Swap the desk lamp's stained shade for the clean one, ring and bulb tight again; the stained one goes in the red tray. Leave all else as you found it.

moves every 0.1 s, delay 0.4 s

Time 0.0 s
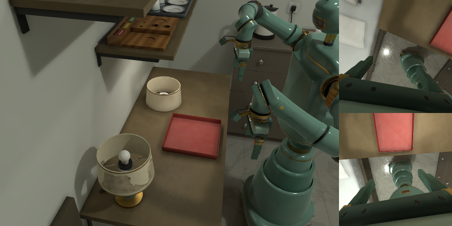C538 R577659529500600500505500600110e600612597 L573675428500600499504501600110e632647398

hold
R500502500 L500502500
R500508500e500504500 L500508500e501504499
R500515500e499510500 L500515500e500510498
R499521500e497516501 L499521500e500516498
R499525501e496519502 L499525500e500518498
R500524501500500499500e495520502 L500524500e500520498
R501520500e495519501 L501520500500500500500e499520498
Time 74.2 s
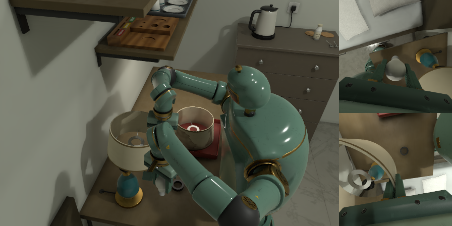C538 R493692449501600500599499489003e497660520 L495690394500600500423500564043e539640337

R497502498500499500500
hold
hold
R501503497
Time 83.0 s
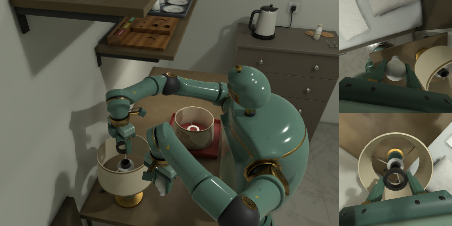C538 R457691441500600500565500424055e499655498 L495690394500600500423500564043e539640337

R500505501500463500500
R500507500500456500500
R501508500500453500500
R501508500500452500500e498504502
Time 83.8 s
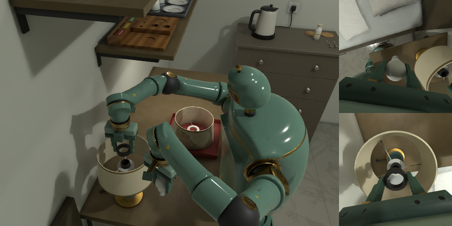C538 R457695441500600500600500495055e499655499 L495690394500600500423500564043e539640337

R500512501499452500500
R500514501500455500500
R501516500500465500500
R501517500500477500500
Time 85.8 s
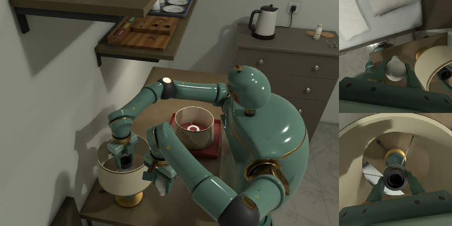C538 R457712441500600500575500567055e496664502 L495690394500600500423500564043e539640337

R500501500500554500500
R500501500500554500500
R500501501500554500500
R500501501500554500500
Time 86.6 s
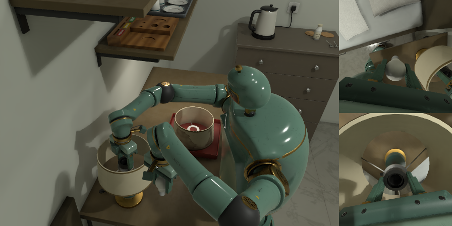C538 R457713441500600500562500422055e495669502 L495690394500600500423500564043e539640337

R499501501500554499500
R499501501500554499500e500501499
R499501501501554500500
R499501502501554500500e500500500
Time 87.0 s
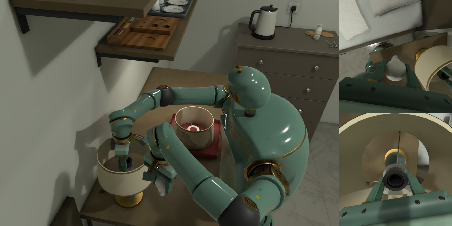C538 R457713441500600500487500401055e494673502 L495690394500600500423500564043e539640337

R500501502501554499500
R500501502501554499500e501499501
R500501502500554499500
R500501502501554499500e501499500
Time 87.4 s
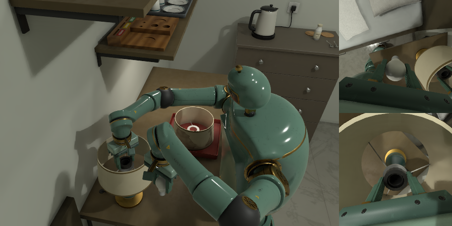C538 R457713441500600499419499441055e494675501 L495690394500600500423500564043e539640337

R500501502500552499500
R500501502500542499500
R501501502500531499500
R501501502500517499500
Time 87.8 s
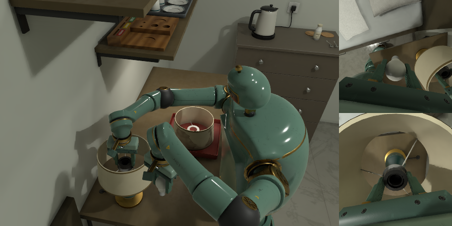C538 R457713441499600500402499518055e494675501 L495690394500600500423500564043e539640337

R501501502500506499500
hold
hold
R501501502500499499512
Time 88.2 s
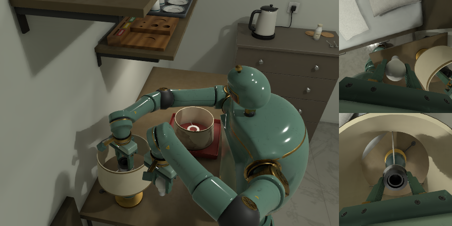C538 R457713441499600500426500568055e494676501 L495690394500600500423500564043e539640337

R501501502500497499500
R501500502500488499500
R501499500500476500500
R500499499500462500500
R500499500500451500500
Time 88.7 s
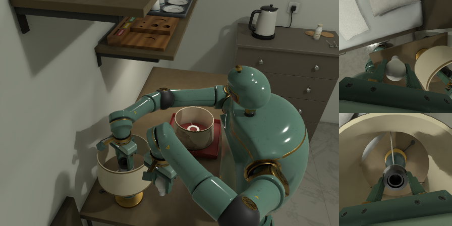C538 R457713441499600500427500568063e494676501 L495690394500600500423500564043e539640337

R501499500500447500500
R501499500500447500500
R501499500499447500500
R500498501499446500500
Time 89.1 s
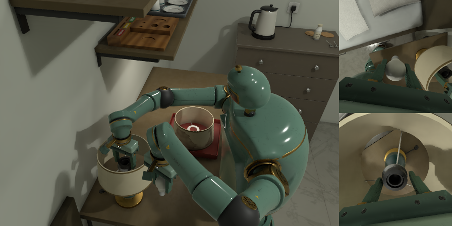C538 R457714441500600500408500538067e494674501 L495690394500600500423500564043e539640337

R500499501500446500500
R500499500500447500500
R501499500500446500500e501497501
R501499500499446500500
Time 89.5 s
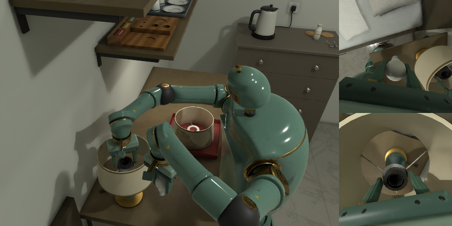C538 R457713441500600500409500459067e495670502 L495690394500600500423500564043e539640337

R501499500499446500500
R500499501500446500500
R500499501500446500500
R500499500499446500500
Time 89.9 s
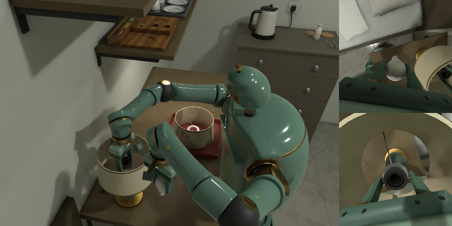C538 R457713441500600500469500405067e495667502 L495690394500600500423500564043e539640337

R501499500499446500500
R501499500500446500500
R501498500500446500500
R501499500499446500500
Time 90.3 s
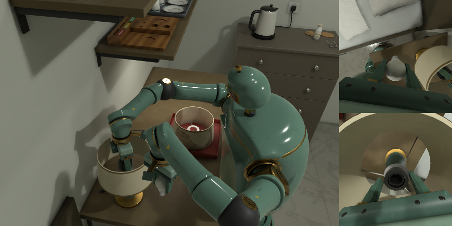C538 R457713441500600500549500413067e496665502 L495690394500600500423500564043e539640337

R501499500499446500500
R500499500500446500500
R500499500500447500500e501499500
R501499500500449500500
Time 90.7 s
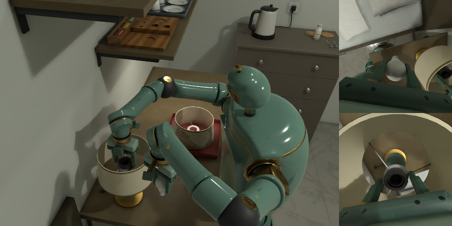C538 R457713441500600500597500477067e496662502 L495690394500600500423500564043e539640337

R501499501500457500500
R501499500500469500473
R500499500500483500500
hold
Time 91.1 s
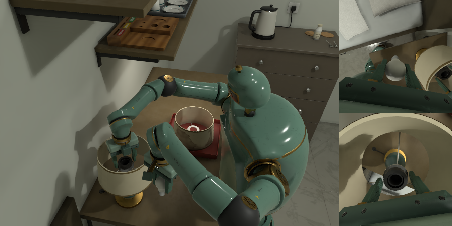C538 R457713441500600500583500556067e497660501 L495690394500600500423500564043e539640337

R501500501500510500500
R501500501500524500500
R501500501500539500500
R501500501500549500500
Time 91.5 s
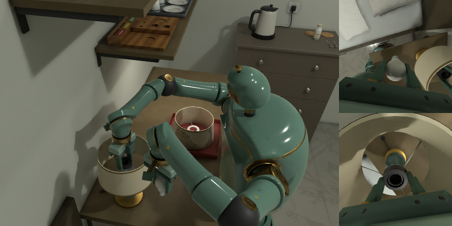C538 R457713441500600500546500589056e497659501 L495690394500600500423500564043e539640337

R501500501500554500500
R501500501500555500500
R501500501500554500500e498506501
R500500501500555500500
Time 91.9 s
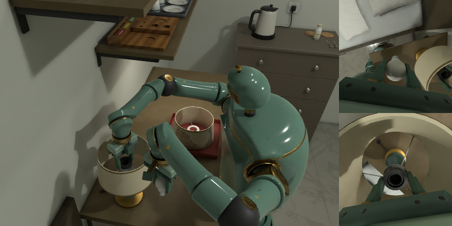C538 R457713441500600500573500568056e497660502 L495690394500600500423500564043e539640337

R500500501500555500500
R500500501500554500500
R500500501501554500500
R500500501501555500500e498508498
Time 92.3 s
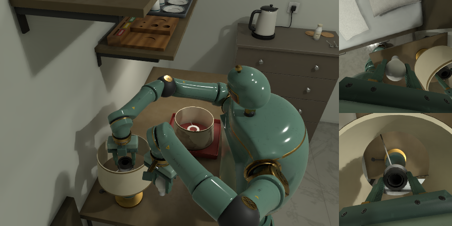C538 R457713441500600500600500492056e496662502 L495690394500600500423500564043e539640337

R500500501500555500500
R500499501500555500500
R499499501501555500500
R499499501501554500500
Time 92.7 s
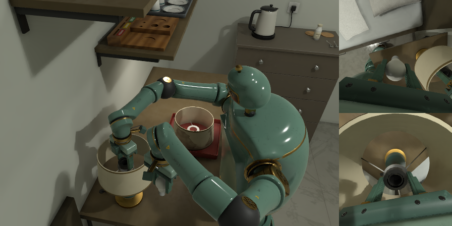C538 R457713441500600500562500421056e496664502 L495690394500600500423500564043e539640337

R499499501501554500500
R499499502501555500500
R500499502501555500500
R500499502501555500500
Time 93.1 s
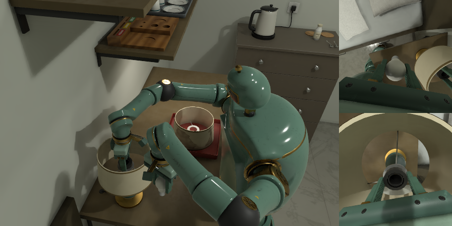C538 R457713441500600500482500402056e495667502 L495690394500600500423500564043e539640337

R500499502501554500500e499510497
R500499502501554500500
R500499502500555499500
R500499502500552499500
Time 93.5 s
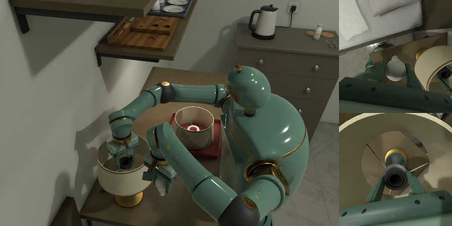C538 R457713441500600499415500447056e495670502 L495690394500600500423500564043e539640337

R500499502500543499500
R500499502500531500500
R501499502500516499500
R501499502500505499500
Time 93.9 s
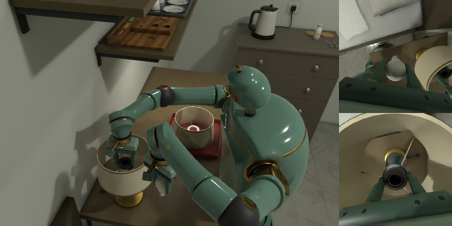C538 R457713441500600500404500527056e494674501 L495690394500600500423500564043e539640337

hold
hold
R501499502500499500511
R501499502500496499500
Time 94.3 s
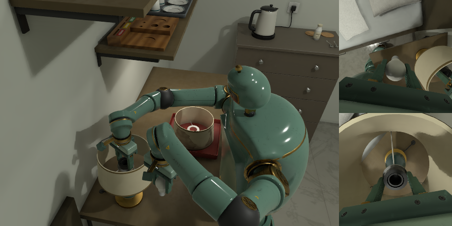C538 R457713441500600500427500569056e494676501 L495690394500600500423500564043e539640337

R501499501500486499500
R501499499500475500500
R501499499500462500500
R501499500500452500500
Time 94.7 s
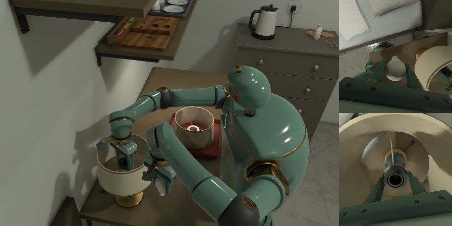C538 R457713441499600500428500569067e494676501 L495690394500600500423500564043e539640337

R500499501500447500500
R501500500500446500500
R501500500500446500500
R500499500500446500500
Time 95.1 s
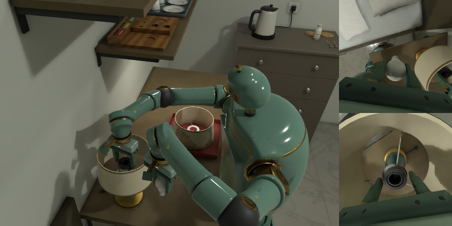C538 R457713441500600500408500538067e495674501 L495690394500600500423500564043e539640337

R500499500499446500500e500495500
R501499500499446500500
R501500501500446500500
R500499501500446500500
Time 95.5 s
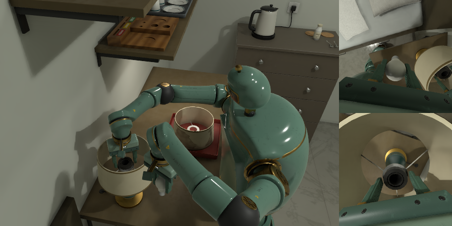C538 R457713441500600500409500459067e495670502 L495690394500600500423500564043e539640337

R501499500499446500500
R501499500499446500500
R500499500500447500500
R500499500500447500500e501498499
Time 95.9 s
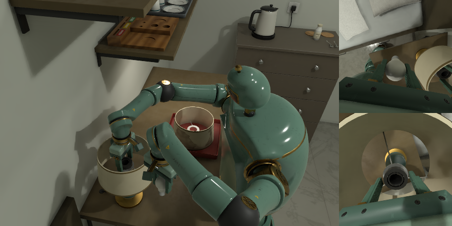C538 R457713441500600500469500405067e495667502 L495690394500600500423500564043e539640337

R501499500499446500500
R501500500499446500500
R500500501500447500500
R500499500500446500500
